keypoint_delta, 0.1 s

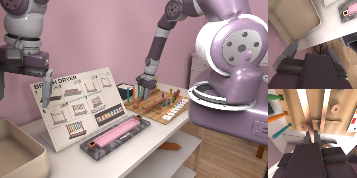R 54 396 927, -20 98 6, 84 20 -50, 15. L -277 166 390, -25 97 3, 95 24 18, 94. Base. Camera 486, 0 35 94, 100 1 0

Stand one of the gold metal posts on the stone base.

R485487441484489516460489539 L499500499 B500500500
